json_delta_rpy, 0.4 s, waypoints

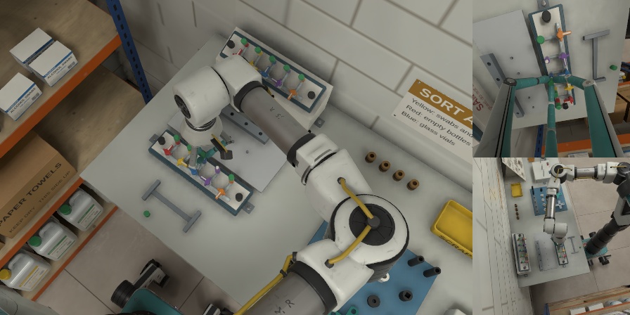R 480 24 76, 1 6 -100, -67 74 4, 8, tips 0 -10 198, 7 6 198, -10 6 199. Base. Camera 191 -249 1006, 32 20 -92, 54 -84 0

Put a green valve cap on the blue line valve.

{"arm": {"position": {"x": -4.9, "y": -1.5, "z": 0.1}, "rotation": {"roll": 3.3, "pitch": -13.5, "yaw": -0.2}, "grip": 0.00, "thumb": {"thumb_x": 0.0, "thumb_y": 8.3, "thumb_z": -2.5}, "index": {"index_x": -9.0, "index_y": -9.0, "index_z": -4.0}, "middle": {"middle_x": 13.9, "middle_y": -7.7, "middle_z": -5.8}}, "base": {"forward": -0.1, "left": -0.1, "turn_left": 0.0}}
